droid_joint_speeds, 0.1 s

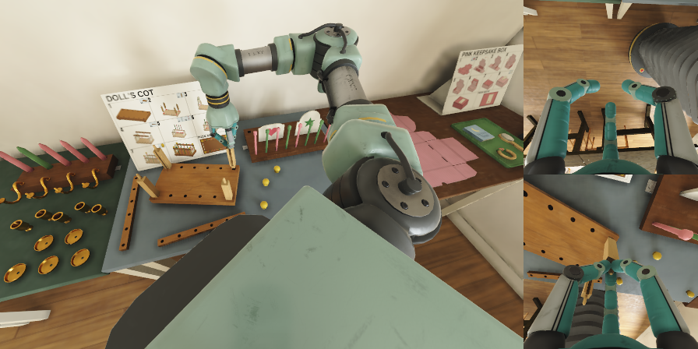R joints 100 54 -100 110 -118 105 -19, 460 -285 185, -1 -1 -100, -75 -66 2, 2, tips 0 -8 146, 8 5 146, -9 5 146. L joints 119 74 -92 123 -120 137 -89, 339 369 325, 0 0 -100, 0 -100 0, 38, tips 0 27 147, 23 -14 147, -23 -13 147. Torso joints 363. Base. Head -46 54. Camera 76 -52 607, 40 -42 -81, -72 -70 0

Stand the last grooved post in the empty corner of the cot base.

[-0.05, 0.00, 0.00, -0.01, -0.02, -0.05, 0.01, 1.00, 0.000, -0.011, 0.001, 0.010, 0.010, 0.010, -0.010, 0.000, 0.010, 0.00, 0.00, 0.00, 0.01, 0.00, 0.00, 0.00, 0.73, 0.000, 0.000, 0.000, 0.000, 0.000, 0.000, 0.000, 0.000, 0.000, 0.000, 0.000, 0.000, 0.00, 0.00, 0.00]
